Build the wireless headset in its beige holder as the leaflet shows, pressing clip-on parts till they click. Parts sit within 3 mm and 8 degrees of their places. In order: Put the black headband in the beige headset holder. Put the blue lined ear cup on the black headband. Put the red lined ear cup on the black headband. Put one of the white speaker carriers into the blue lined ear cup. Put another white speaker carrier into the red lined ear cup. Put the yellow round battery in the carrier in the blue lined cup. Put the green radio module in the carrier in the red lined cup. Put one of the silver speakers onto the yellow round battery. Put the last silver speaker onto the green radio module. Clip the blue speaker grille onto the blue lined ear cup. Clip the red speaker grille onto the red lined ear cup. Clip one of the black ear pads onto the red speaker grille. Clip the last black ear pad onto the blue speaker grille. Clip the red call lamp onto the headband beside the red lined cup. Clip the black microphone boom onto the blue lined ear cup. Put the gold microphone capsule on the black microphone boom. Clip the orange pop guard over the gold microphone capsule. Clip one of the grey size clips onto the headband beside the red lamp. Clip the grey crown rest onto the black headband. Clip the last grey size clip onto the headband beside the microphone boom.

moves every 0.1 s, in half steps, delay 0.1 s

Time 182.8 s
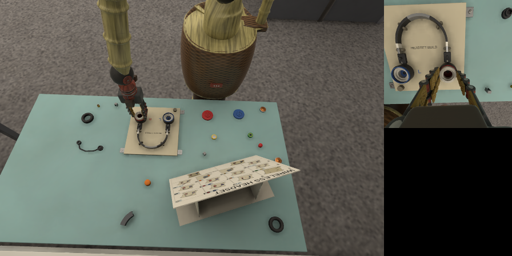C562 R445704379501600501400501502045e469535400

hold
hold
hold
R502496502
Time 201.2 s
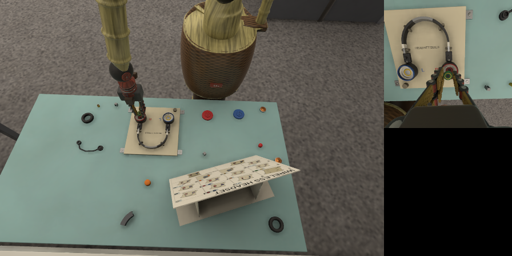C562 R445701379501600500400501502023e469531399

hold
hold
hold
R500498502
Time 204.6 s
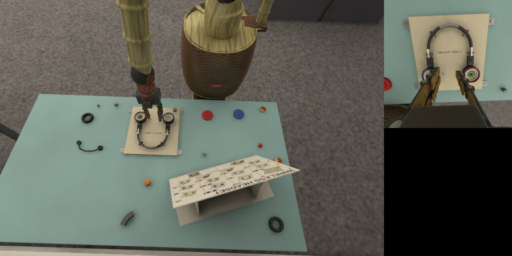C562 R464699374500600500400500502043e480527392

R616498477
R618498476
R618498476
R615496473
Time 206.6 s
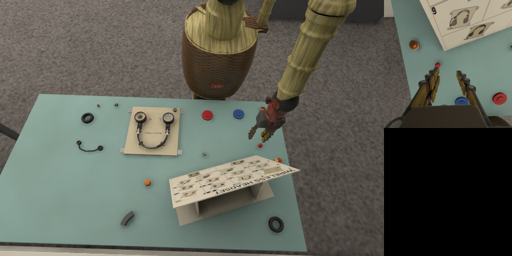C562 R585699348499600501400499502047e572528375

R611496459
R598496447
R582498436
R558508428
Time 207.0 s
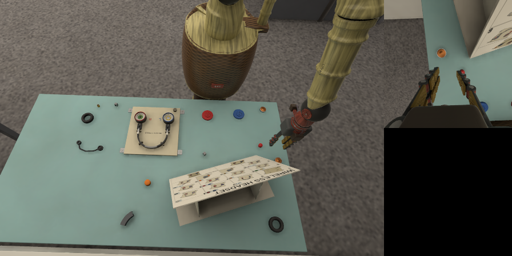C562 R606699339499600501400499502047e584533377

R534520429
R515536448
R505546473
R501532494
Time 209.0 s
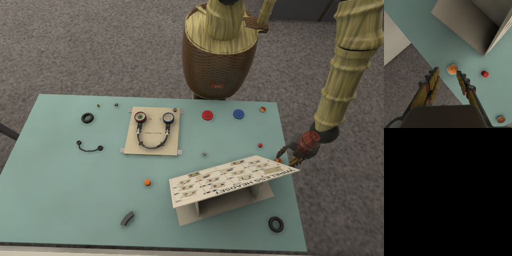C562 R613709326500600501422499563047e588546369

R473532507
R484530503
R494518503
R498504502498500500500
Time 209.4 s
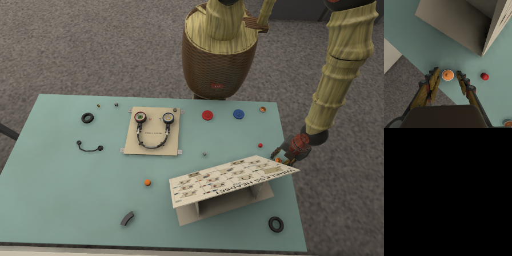C562 R609715326500600501425499566047e587550367

hold
R498500502500500500490
R498500502500500500490
R498500502500500500490
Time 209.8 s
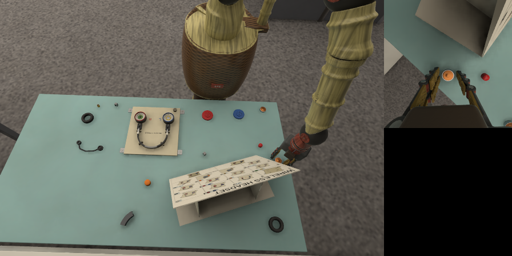C562 R609715326500600500425500566047e587550367

hold
R496502503500500500490
R497500505500500500490
R497500505500500500490
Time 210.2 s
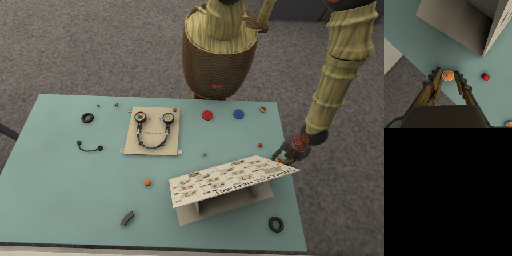C562 R609715326500600500425500566033e587550367

R497500505500500500490
R496500503500500500490
R496500503500500500490
R496496503
R497476505
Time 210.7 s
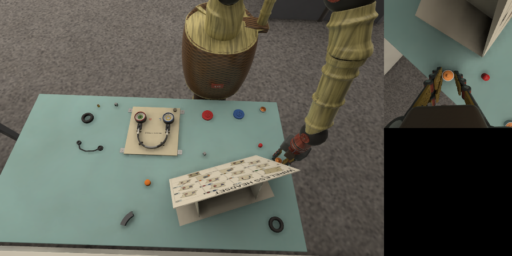C562 R609715326500600500425500566032e587550367

R499450504
R499424504500498500500
R492418512
R480434526500496500500
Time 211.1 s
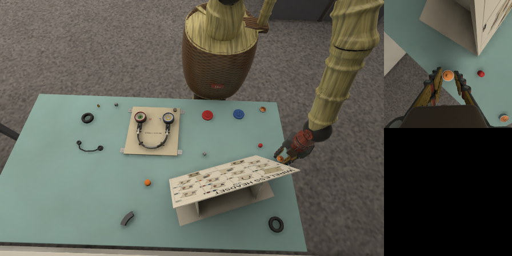C562 R608707327500600500425500566032e585543370

R465458543500494500500
R439482554502490502500
R417492556502488502500
R400498553502484500500
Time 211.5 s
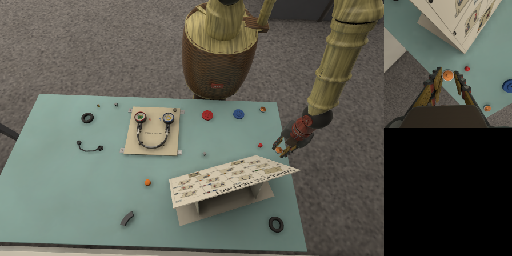C562 R602698334500600500422500563032e581533375

R393498548500484500500
R390498545500482502500
R392498542500482502500e441488486
R393498540500480502500e436490485
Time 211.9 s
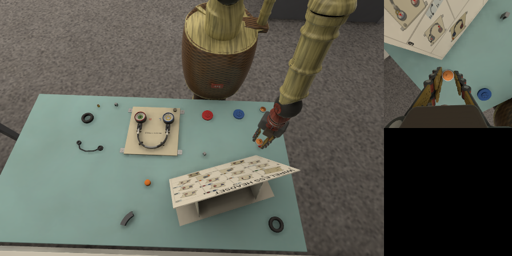C562 R581698344500600500415500553032e569528375

R393496538500480500500e431492488
R389498539500480502500e425496491
R389498539500480502500e421496492
R389498541500480502500e420498494
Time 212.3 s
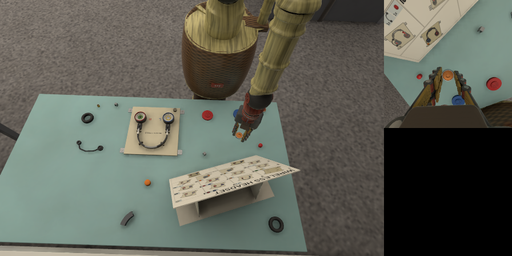C562 R559697351500600500409500541032e554525373

R391498540500480500500e416502497
R391498538500480500500e413502502
R391498538500480500500
R391498538500480500500
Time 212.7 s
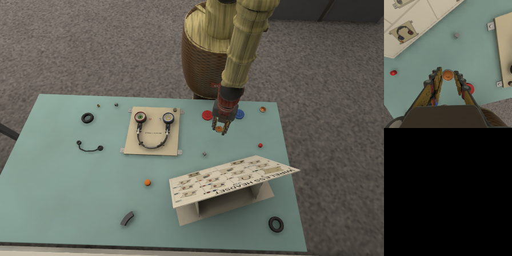C562 R537698359500600500404500528032e537524373

R389496539500480500500
R389496537500482500500
R388496535500484500500
R388494535502484500500
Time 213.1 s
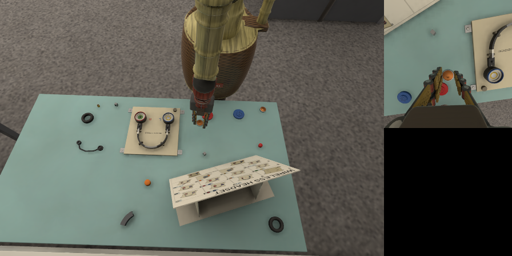C562 R515698367500600500401500514032e517524376

R388494535502486500500
R388494533500488500500
R394498530500492500500
R411506522
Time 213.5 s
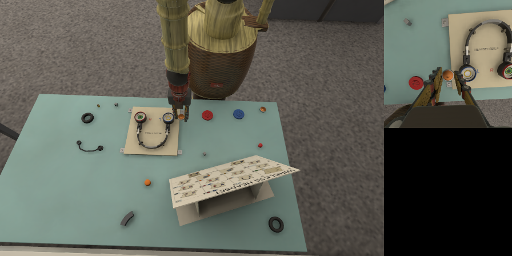C562 R493698375501600500400501504032e496525382

R436514516
R466510502
R487504496
R499498496500500502500e525510526
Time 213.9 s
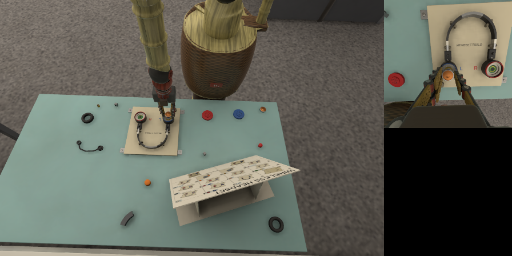C562 R480702379501600501400501502032e484528386

Re525508526
Re525508526
Re525508526
Re525508526
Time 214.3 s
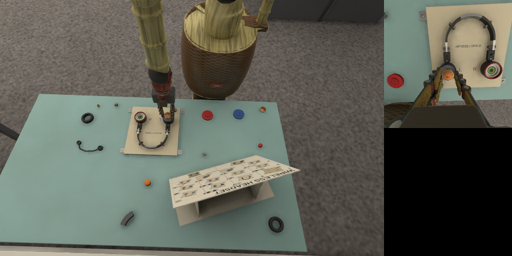C562 R479702378501600501400501502032e484528386

Re525508526
R505498503
R507498503
Re527508526
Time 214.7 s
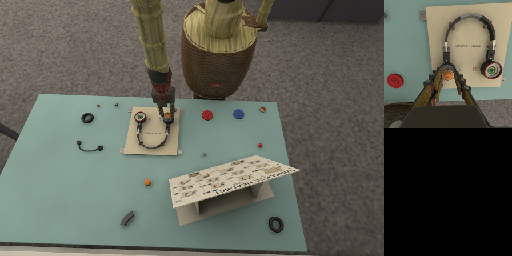C562 R479702379501600501400501502032e484528386

Re525506526
Re523508524
Re523508526
hold
R503496504
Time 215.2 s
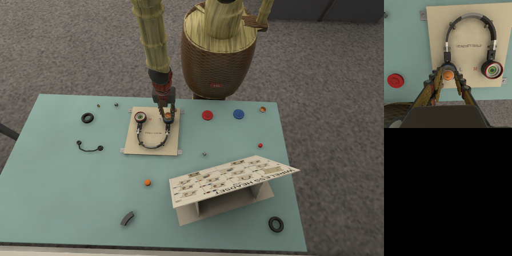C562 R480702378501600501400501502032e485528386

R503500504
R502506502
R502510502
R503508504
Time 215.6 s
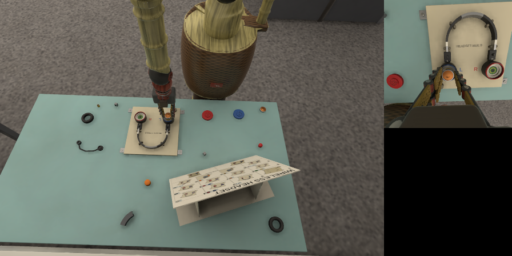C562 R480703379501600501400501502032e485529386

R503504504
hold
hold
hold
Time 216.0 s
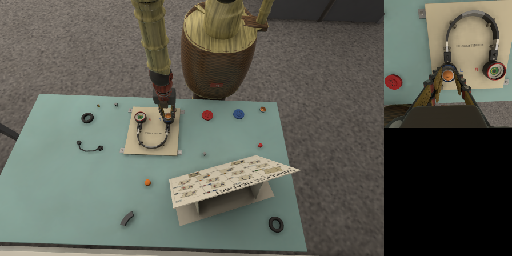C562 R480704379501600501400501502032e485531387

hold
R500496502
R500496500
hold
R502498502
hold
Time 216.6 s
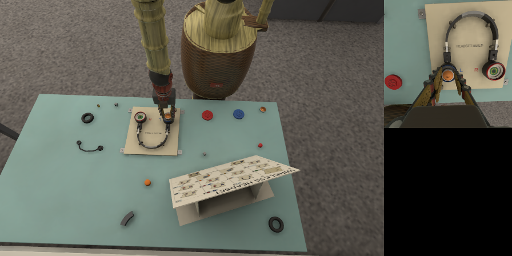C562 R480704379501600501400501502032e485531387

hold
hold
R502496502500500500510
hold
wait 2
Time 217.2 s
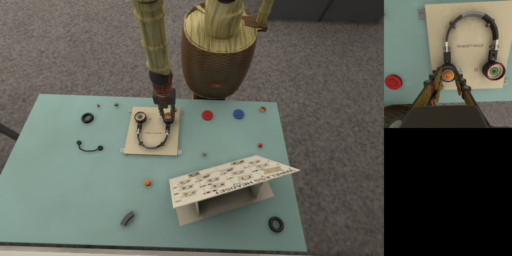C562 R480704378501600501400501502032e485530387

hold
hold
hold
hold
R523482506500500500505
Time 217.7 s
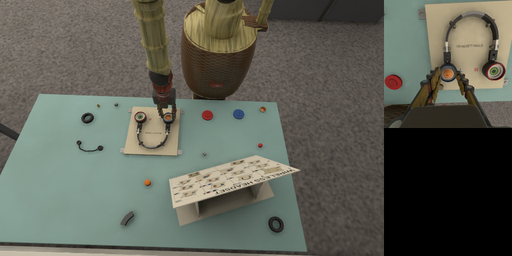C562 R480704378501600501400501502042e485530387

R548468509
R580468514
R603480518e572484483
R618492521e577494464
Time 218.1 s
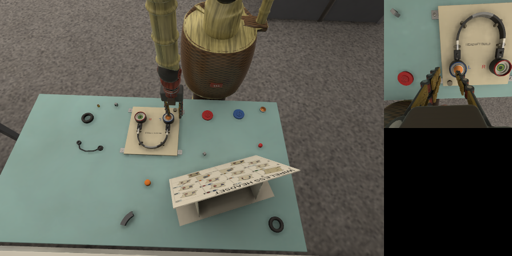C562 R490699380501600501400501502042e493526388

R620498523
R620502521
R620500521
R620498523
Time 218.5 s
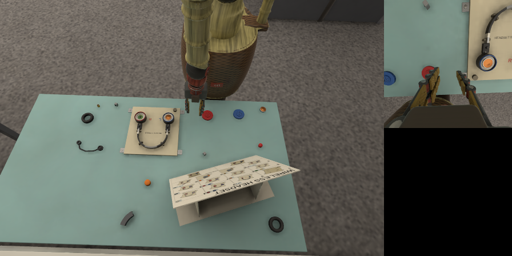C562 R514699384499600501400499502047e511525381

R620498521
R622498522
R622498520
R620498521
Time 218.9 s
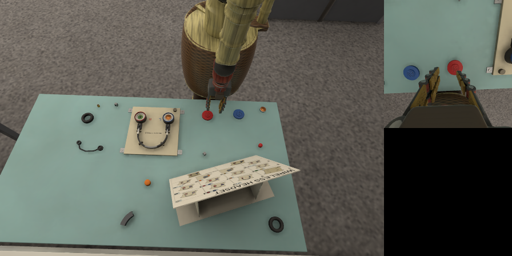C562 R539699388499600501400499502047e536526376

R618498521
R617498519
R617498519
R619498519
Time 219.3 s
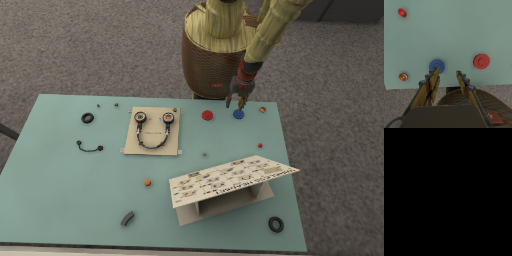C562 R563699392498600501400498502047e564526381

R618498521
R617498519
R615498520
R613508518
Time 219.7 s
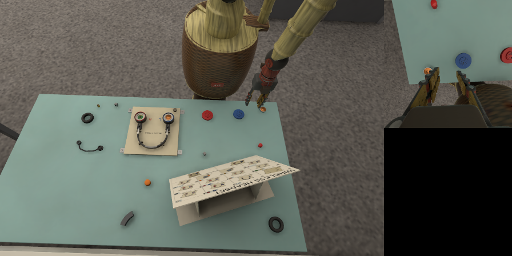C562 R587699396498600501400498502047e587525392

R605520517500500498500
R574536513
R542544507
R514532501
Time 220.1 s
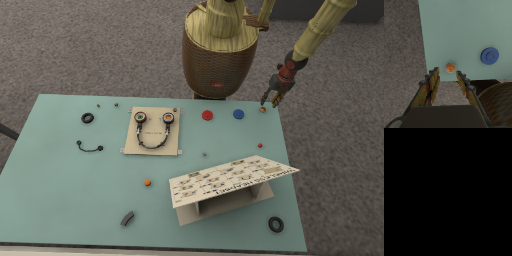C562 R605704399498600501400498502047e602529401

hold
hold
hold
hold
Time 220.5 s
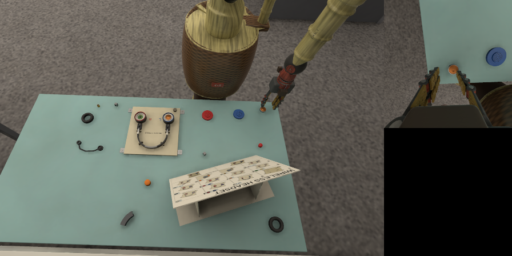C562 R607707399499600501400499502047e605533400

R500500502
R494506499
R479516496
R470526493
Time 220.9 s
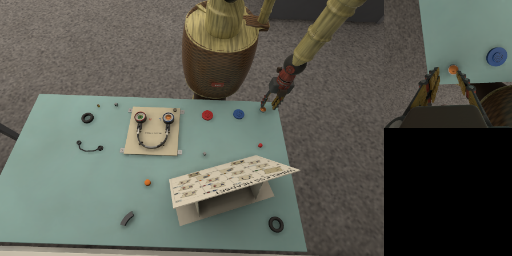C562 R606709399499600501400499502047e606534399

R477532494
R489526498
R496512503
Re512508488
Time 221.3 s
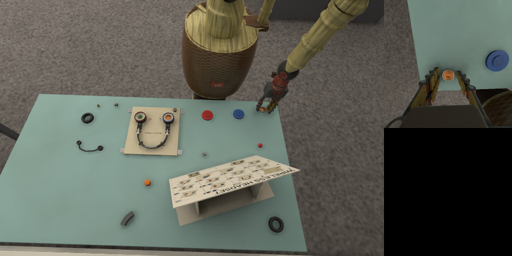C562 R603714397499600501400499502047e606540394

R496500503500500500460
R498500502500500500460
R498500502500500500490
R498500502500500500490
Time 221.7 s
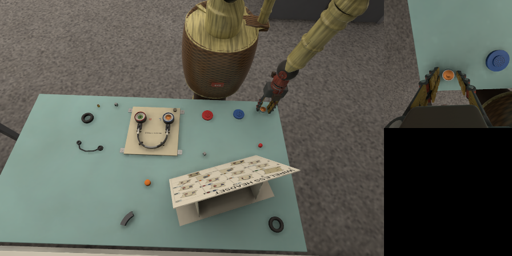C562 R602714397500600500400500502047e606540393

R498500502500500500490
R498500502500500500460
R498500502500500500490
R498500502500500500490
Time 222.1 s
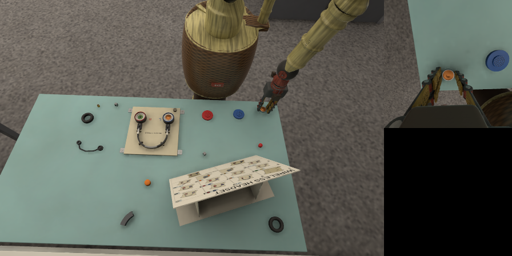C562 R602714397500600500400500502037e606540393

R498500502500500500490
R496500503500500500490
R496500503500500500490
R498500502500500500490
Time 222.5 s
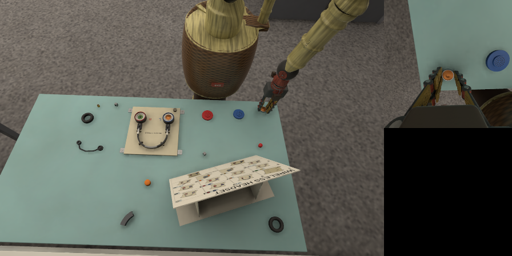C562 R603714397500600500400500502032e606540393

R498488502
R498466502
R494442501
R488430500
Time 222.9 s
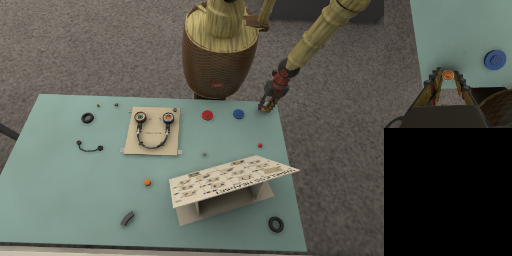C562 R603710397500600500400500502031e605538394

R469434499
R438450495
R407468491
R390484488
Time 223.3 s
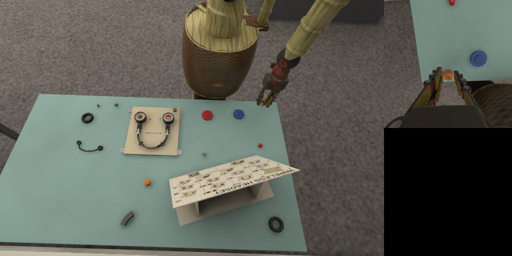C562 R594699397500600500400500502031e595526397

R384492489
R382496489
R382498491
R382498489
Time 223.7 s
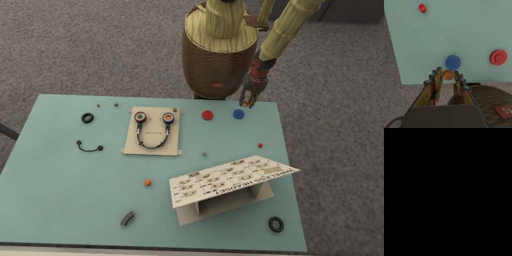C562 R571698394501600501400501502031e576524387

R380498489
R382498487
R382498489
R382498489
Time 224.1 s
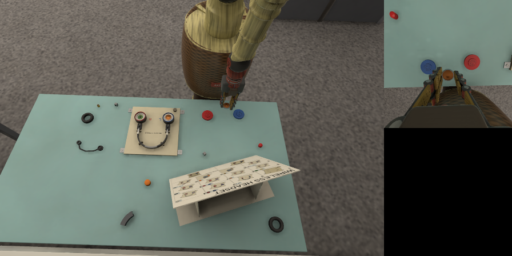C562 R548698391502600501400502502031e551524379

R382498489
R382498489
R382498489
R382498489
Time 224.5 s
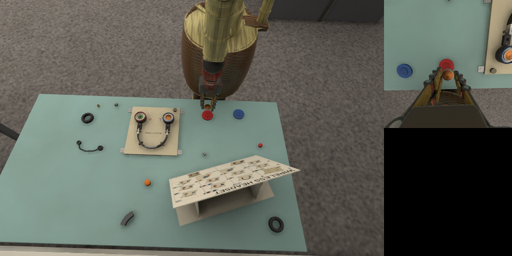C562 R524697389502600501400502502031e524524380

R382498487
R384498487
R384498487
R386498488
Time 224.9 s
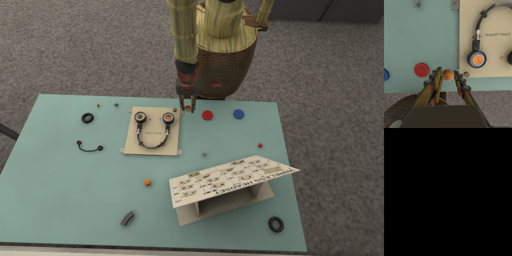C562 R501698386501600500400501502031e503524387

R386496486
R386496486
R383496485
R384496487
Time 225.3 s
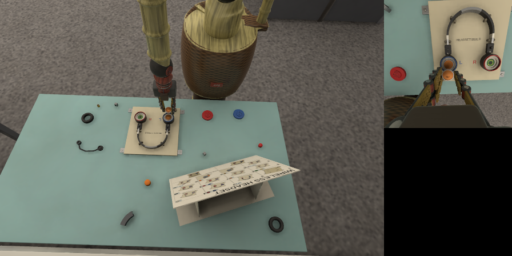C562 R477698383501600501400501502031e488525394

R384496489
R384498489
R397506490
R419516492
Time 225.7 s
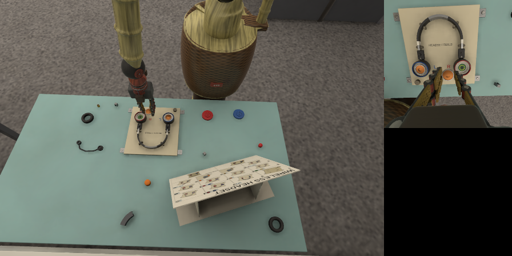C562 R454698381501600500400501502031e476528400

R450518495
R479512498
R498504500
hold
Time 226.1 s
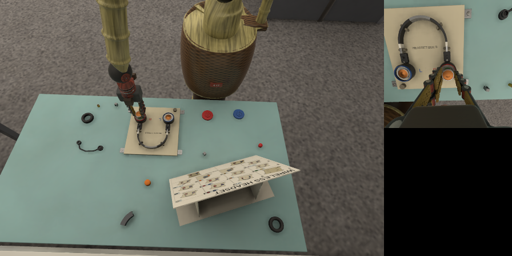C562 R444702379501600501400501502031e470533401

R502498502
hold
hold
hold
